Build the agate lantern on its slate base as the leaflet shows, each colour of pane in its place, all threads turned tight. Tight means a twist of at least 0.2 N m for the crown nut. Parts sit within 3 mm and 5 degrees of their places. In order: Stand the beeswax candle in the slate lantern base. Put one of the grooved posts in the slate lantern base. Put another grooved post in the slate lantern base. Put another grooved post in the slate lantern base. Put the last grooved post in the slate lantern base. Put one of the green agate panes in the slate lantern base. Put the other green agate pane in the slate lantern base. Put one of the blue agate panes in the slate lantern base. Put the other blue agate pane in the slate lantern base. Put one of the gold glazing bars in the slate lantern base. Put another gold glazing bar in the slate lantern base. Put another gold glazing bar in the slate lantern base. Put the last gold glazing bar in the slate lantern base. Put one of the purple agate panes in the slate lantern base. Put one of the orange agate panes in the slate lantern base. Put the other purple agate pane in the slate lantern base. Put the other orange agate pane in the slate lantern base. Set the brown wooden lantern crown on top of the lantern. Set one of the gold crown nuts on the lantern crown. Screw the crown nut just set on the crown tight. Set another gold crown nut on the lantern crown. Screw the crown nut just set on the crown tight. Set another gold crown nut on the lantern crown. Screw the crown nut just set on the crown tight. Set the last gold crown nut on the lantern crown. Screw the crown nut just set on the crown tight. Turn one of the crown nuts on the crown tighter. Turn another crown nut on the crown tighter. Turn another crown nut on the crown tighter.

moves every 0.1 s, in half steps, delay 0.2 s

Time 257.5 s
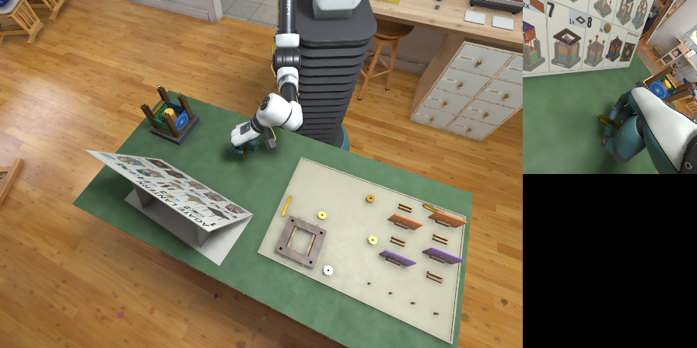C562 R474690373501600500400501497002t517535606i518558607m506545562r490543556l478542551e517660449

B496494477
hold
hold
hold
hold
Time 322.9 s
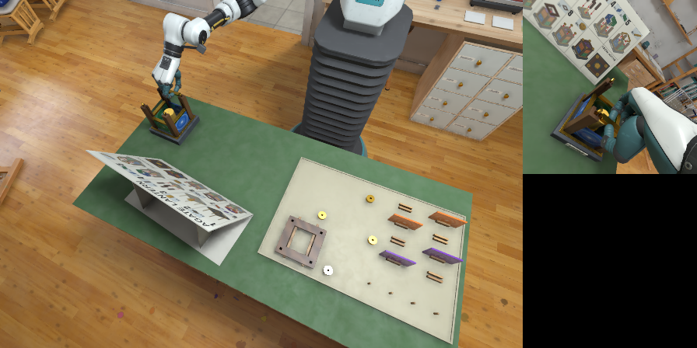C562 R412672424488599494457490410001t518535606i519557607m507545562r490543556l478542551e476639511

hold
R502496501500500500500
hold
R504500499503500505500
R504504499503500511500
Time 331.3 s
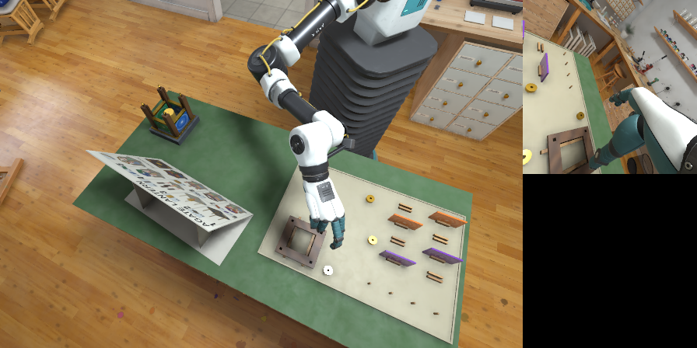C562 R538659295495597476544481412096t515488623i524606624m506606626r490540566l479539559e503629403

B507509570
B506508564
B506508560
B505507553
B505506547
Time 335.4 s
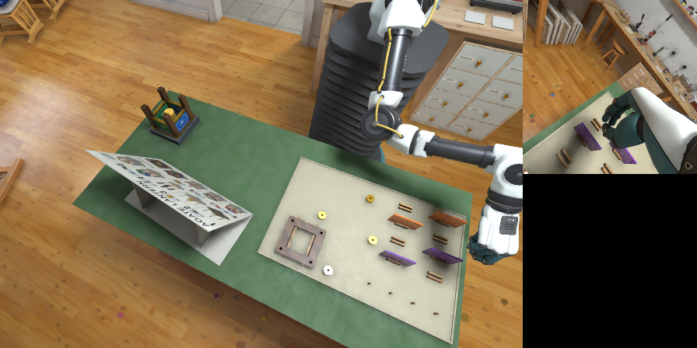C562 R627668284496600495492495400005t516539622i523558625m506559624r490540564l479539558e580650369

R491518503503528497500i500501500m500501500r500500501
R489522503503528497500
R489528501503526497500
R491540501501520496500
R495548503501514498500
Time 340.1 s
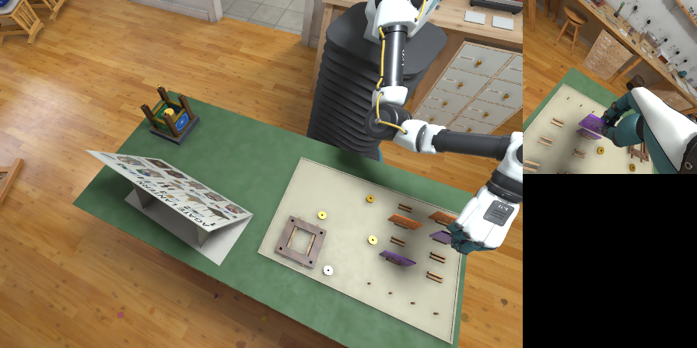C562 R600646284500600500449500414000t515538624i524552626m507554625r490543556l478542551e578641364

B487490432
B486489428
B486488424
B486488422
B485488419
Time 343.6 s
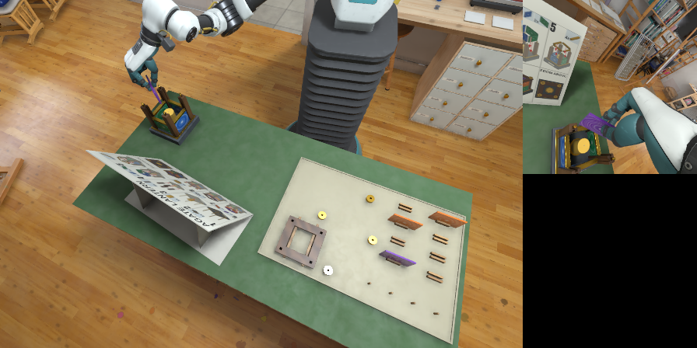C562 R405642406494600501414496450000t515538624i524553626m506554625r490543556l478542551e463633480

R478530495496446505500
R486544498497466503500
R496548501
R504542499
R504530499
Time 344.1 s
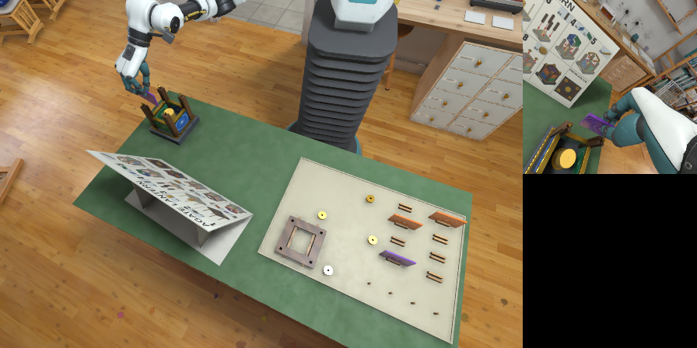C562 R399648404490599496447492415000t515538624i524553626m506554625r490543556l478542551e458625491

R502516501
hold
hold
hold
R504494501499496498500t501514495i498493497m500494497
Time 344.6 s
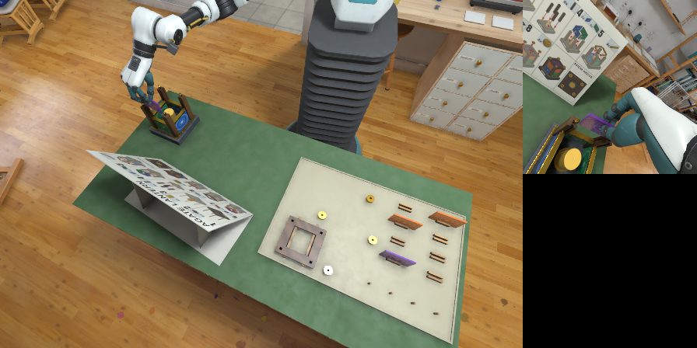C562 R399655404491599496448492415000t515538624i524553626m506554625r490543556l478542551e459628492

R501494502495492494500
R501494502495492494500
R501496502497492495500
hold
hold
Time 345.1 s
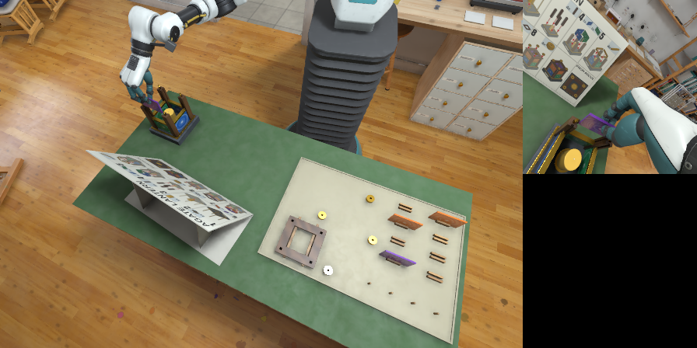C562 R399655404494600494451492413000t515538624i524553626m507554625r490543556l478542551e459626493

R504494501498500499500
hold
hold
hold
hold
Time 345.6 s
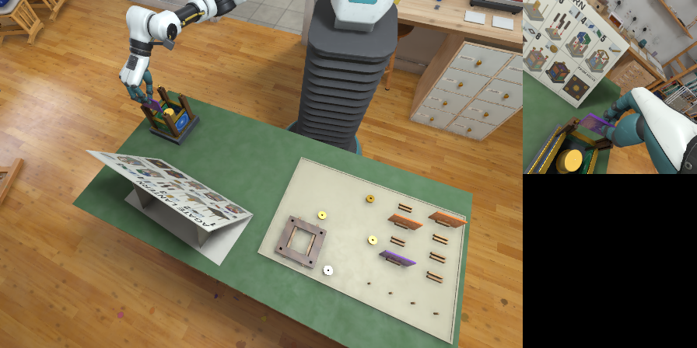C562 R399655404496600492453491412000t515538624i524553626m507554625r490543556l478542551e458625493

R503498503
hold
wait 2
R504496501503502503500
R506498500505504506500
R506498500505504506500
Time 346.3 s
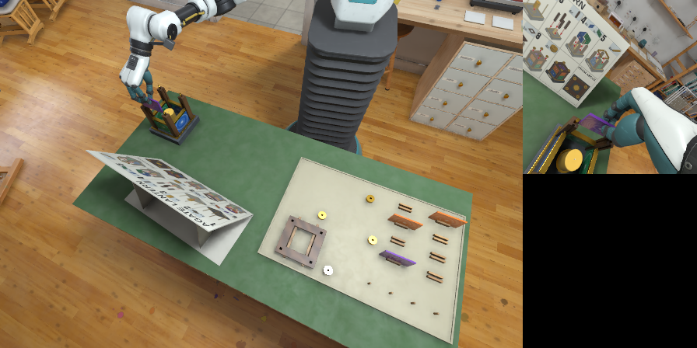C562 R399655404496600492453491412000t515538624i524553626m507554625r490543556l478542551e458625493

hold
R504498501
R504504501
R504504501
R506500500
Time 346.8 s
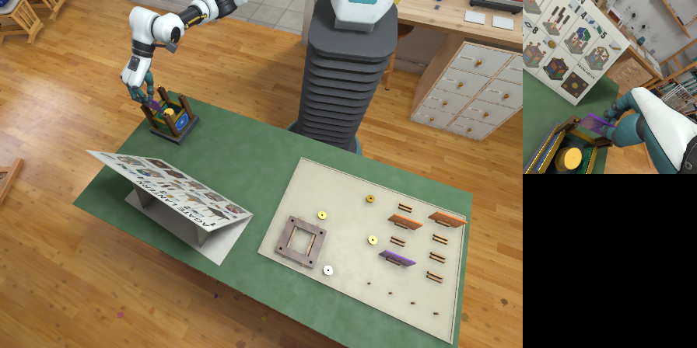C562 R399656404492600495451492413000t515538624i524553626m507554625r490543556l478542551e459627493

R504498499498500499500
R501500502497500495500
R496500505496500493500
R497500503496500493500
R499500504495500494500
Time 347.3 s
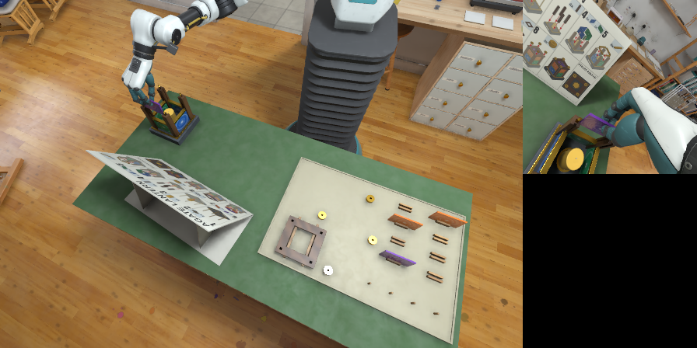C562 R399657404494600495451492413000t515538624i524553626m507554625r490543556l478542551e459627493

hold
hold
R504496501t503513496
hold
R504506501
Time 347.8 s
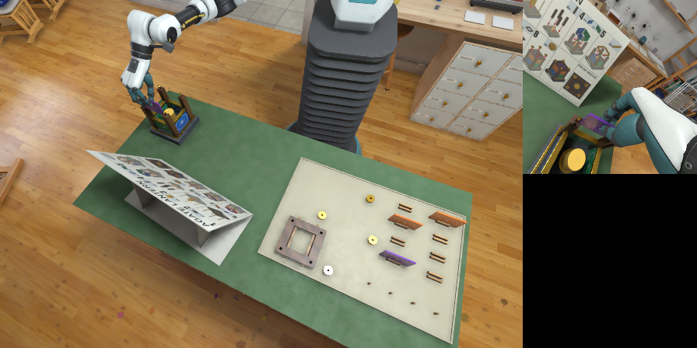C562 R398658405498600492451492413000t515538624i524553626m507554625r490543556l478542551e459626493

R504524501502500499500
R503542503
R504550501500500500500
R504544501
R502528501
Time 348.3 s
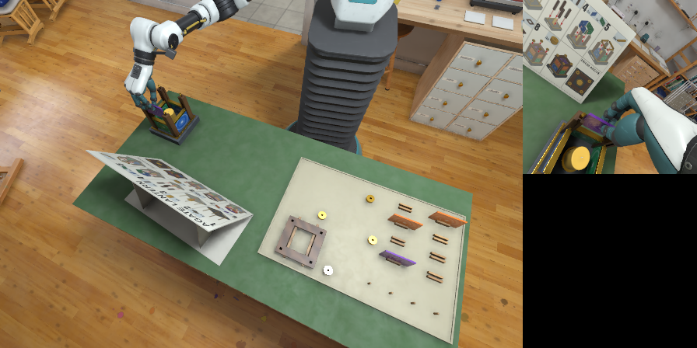C562 R398665405499600493451493413000t515538624i524553626m507554625r490543556l478542551e460629492

R504512501
hold
hold
hold
Rt501507498i499497499m499497499
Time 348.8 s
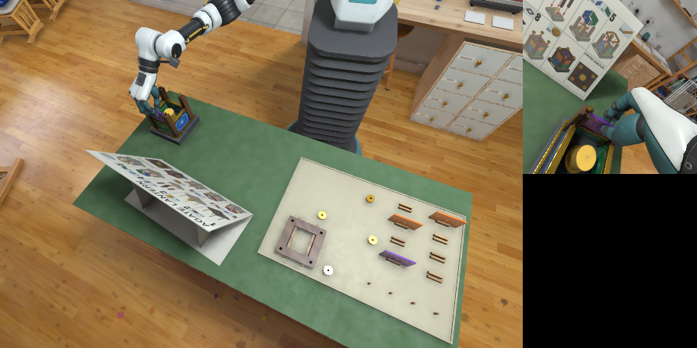C562 R398671405498600493451493413000t515538624i524553626m507554625r490543556l478542551e462633491

Rt499500500i500500501m500499500
Rt500498500i500502500m500502500
Rt500496500i500505500m501504500
Rt501494499i501509499m500506499r500499502l500499501
Rt500495500i500507499m500505500r500496504l501497503
Rt500499500i499503499r500499505l501498506
Ri499500500r500499503l500499504
R501482502r500500506l500500502
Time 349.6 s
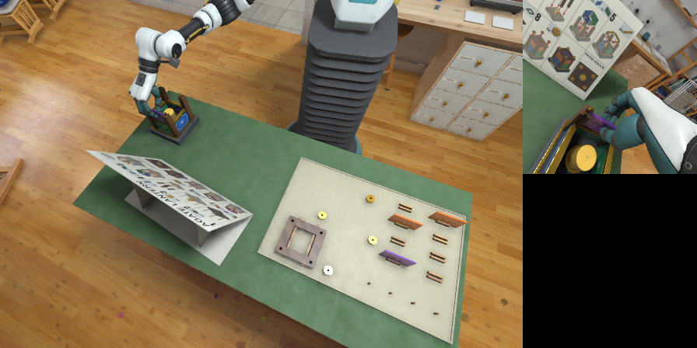C562 R398671405499600493451493413013t515532624i525561626m507560625r490542557l478541552e462633491

R501458502l500500502
R504440501r500500505
R504440501r500500502
R504456501l500500502
R504476501
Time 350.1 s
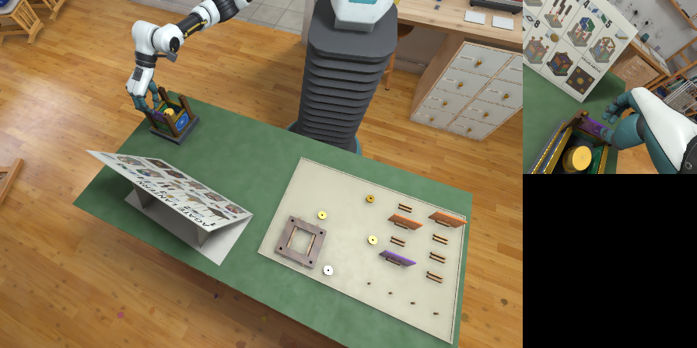C562 R398664405498600493451493413013t515533624i524561626m507561625r490540565l478540557e460629492

hold
Rl501500501
hold
B500500502
Rl500499500 B501501508
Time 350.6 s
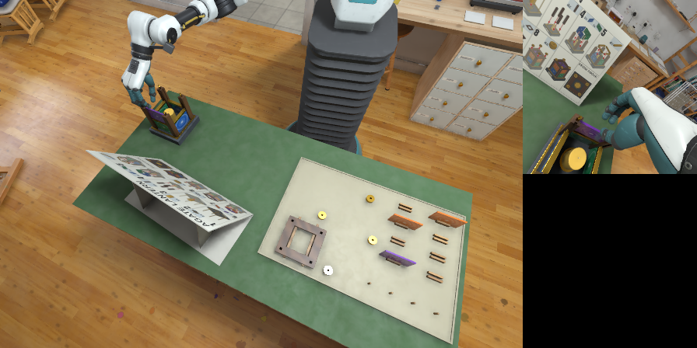C562 R398659405498600493451493413013t515533624i524561626m507561625r490540566l479540559e459627493

B502502518
B503504527
B504505536
B505506544
B506507553
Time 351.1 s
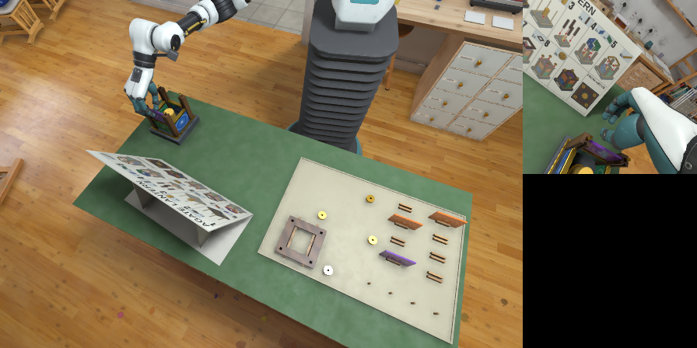C562 R405659393499600492456493410013t515533624i524561626m507561625r490540566l479539559e460627486

B507508560
B508508566
B508509572
B508510576
B509510577
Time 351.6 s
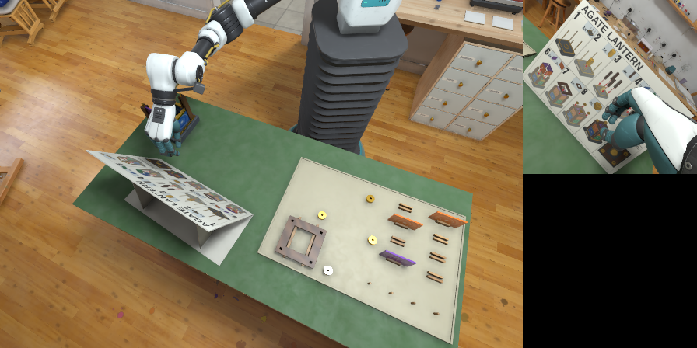C562 R433659352501600492477493403013t515533624i524561626m507561625r490540566l479539559e465627457

B509510581
B509511582
B509511581
B509511580
B509510577
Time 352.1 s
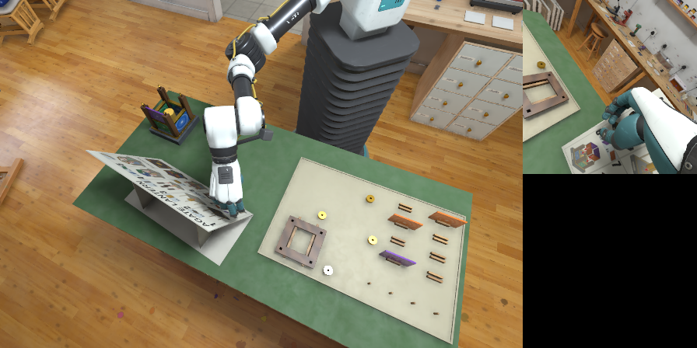C562 R484659308503600493507493400013t515533624i524561626m507561625r490540566l479539559e484627419

B508510574
B507509569
B507508562
B507507557
B506506550
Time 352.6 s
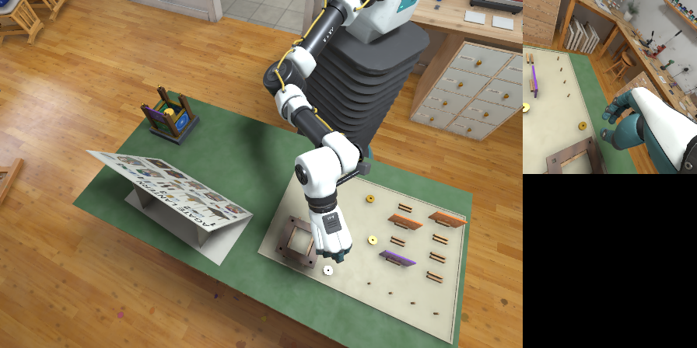C562 R541659283504600494534493406013t515533624i524561626m507561625r490540566l479539559e511627389

B505505542
B503504532
B502503523
B502502513
hold
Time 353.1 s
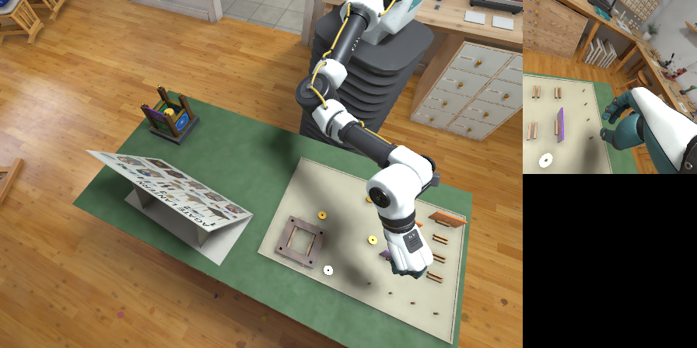C562 R577659276505600495548493413013t515533624i524561626m507561625r490540566l479539559e532627375

hold
hold
hold
hold
R526500518500512500500t500499500i500501500
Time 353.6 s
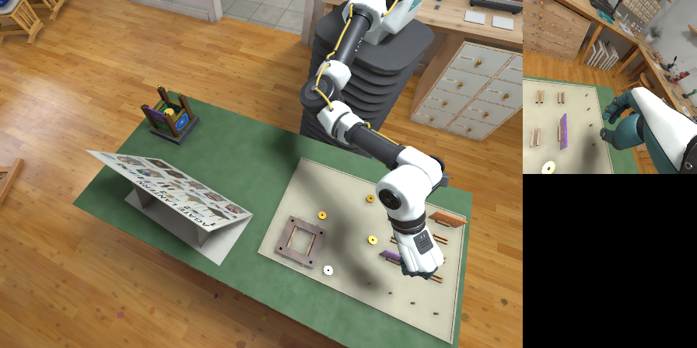C562 R580659276506600495550493413013t515533624i524561626m507561625r490540566l479539559e535627373

R554506535501526502500
R584512555503540503500
R601514565503548503500
R609514567503552503500
R611516568504554501500
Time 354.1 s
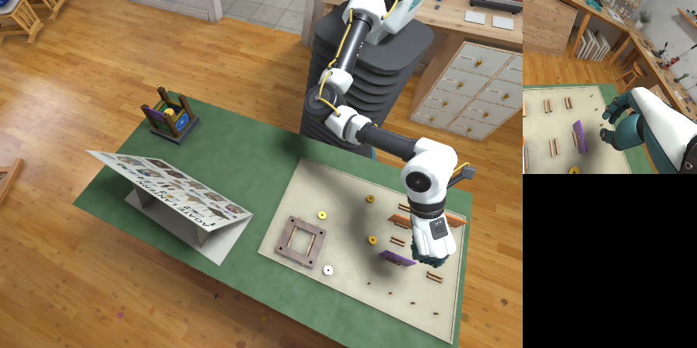C562 R592662284503600496530495405014t515532624i524562626m507561625r490540566l479539559e540635375

R611520568504554501500
R609526567503552503500
R605536566505550504500
R600544564506548502500
R578556551504538501500
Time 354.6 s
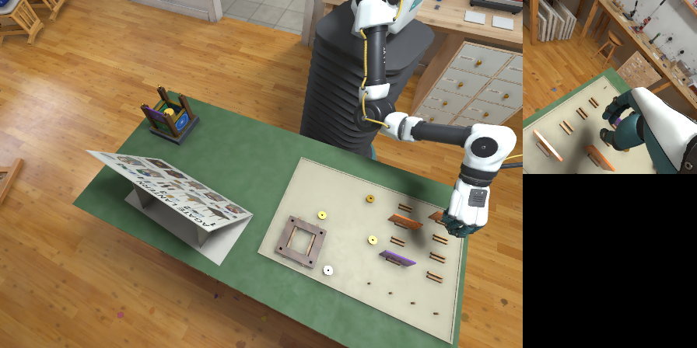C562 R620668302501600497482498402014t515532624i524562626m507561625r490540566l479539559e582658385

R554562535502526501500
R526552518502512501500
R508534509500504500500
R499516504
hold
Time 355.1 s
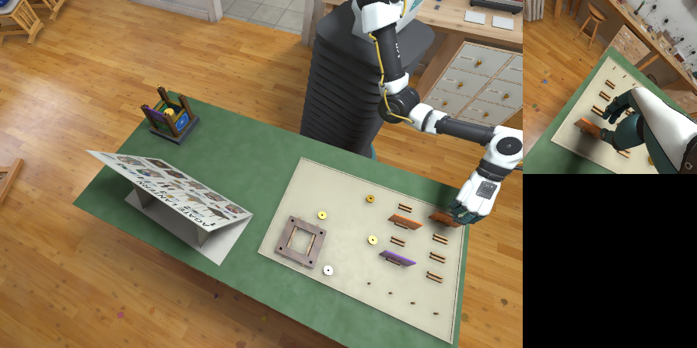C562 R635682311500600500457500410014t515532624i524562626m507561625r490540566l479539559e604661397

hold
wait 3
R502494501
hold
hold
hold
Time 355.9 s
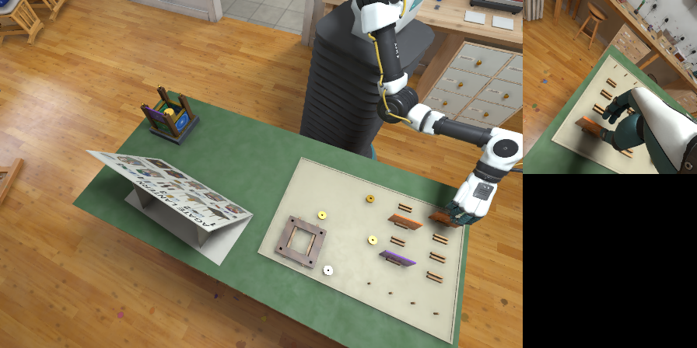C562 R635684311500600500457500410014t515532624i524562626m507561625r490540566l479539559e604661397

R499514502
R499528502
R501534504
R501526502
R499516502
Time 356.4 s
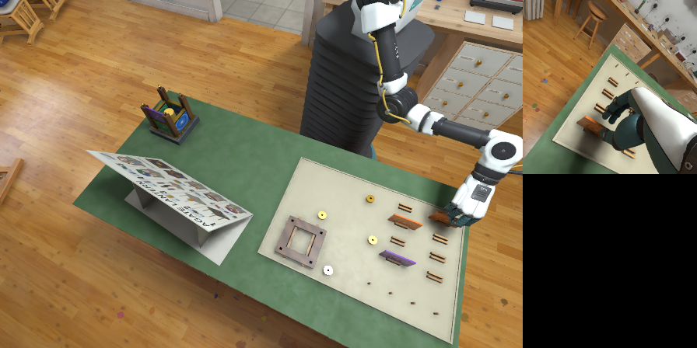C562 R635687311500600500457500410014t515532624i524562626m507561625r490540566l479539559e603662398

hold
hold
hold
Rt500505500i500494500m499495500
hold
Rt500505500i500494500m500495500
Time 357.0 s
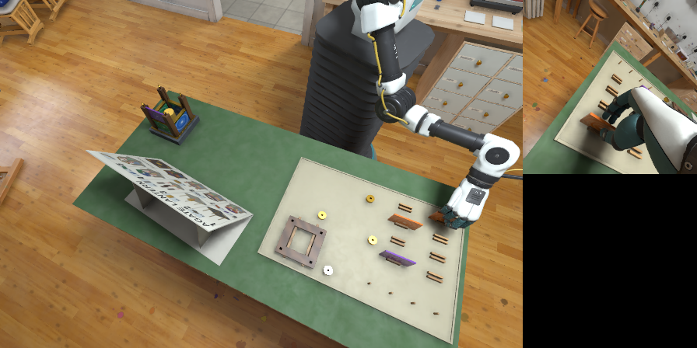C562 R635691311500600500457500410014t515532624i524562626m507561625r490540566l479539559e603663399

Rt500505500i500494500m500495500
R501496504t500504500i500494500m500495500
Rt500501500i500496500m500499500
Rt500506497i499497498m500498498
Rt501512495i498496497m500497497r500500497l501501498
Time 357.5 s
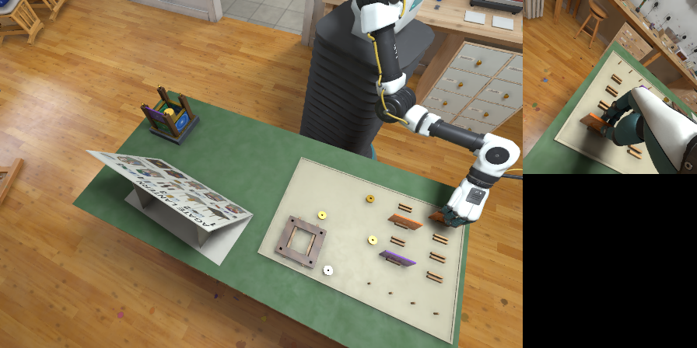C562 R635691311500600500457500410002t515537625i524554627m506554626r490540566l479539559e603663399

Rt501515494i498495497m500495497
Rr500500497l501501497
R499486502t501512496i499493498r500500497l501500498
R499470502r500500497l500500498
R499444502r500500497l500500498
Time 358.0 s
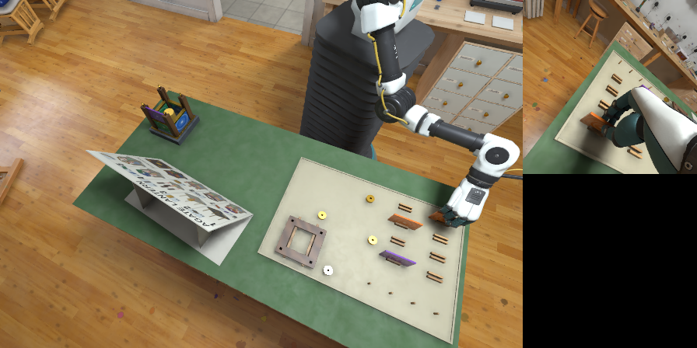C562 R635691311500600500457500410000t515539624i524554626m507554625r490540563l479540557e603663399

R501420502
R501412502t502512496r500500497l500501498
R499422502
R499446502
R499472502r500501498l500501498
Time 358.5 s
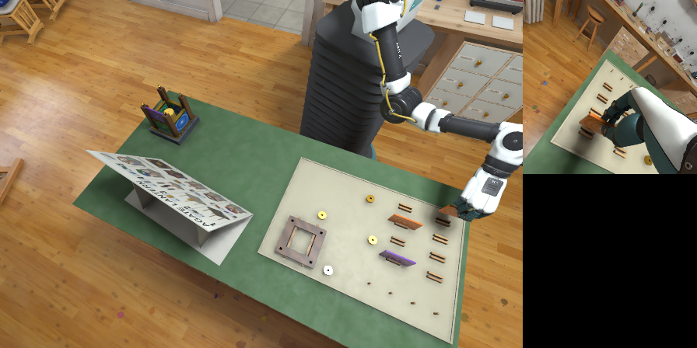C562 R636675311500600500457500410000t515539624i524553626m507555625r490540559l479540554e605660396

hold
hold
Ri498494497r499501499
hold
hold
R501498504r500502499l500500499
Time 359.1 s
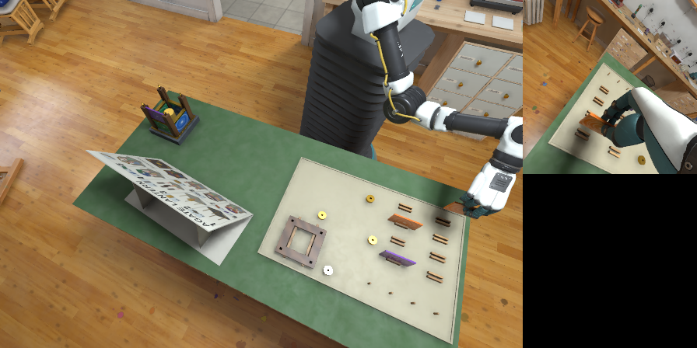C562 R635670311500600500457500410000t515539624i524553626m507555625r490541557l478541552e606658394

hold
hold
hold
R501476502
R501460502
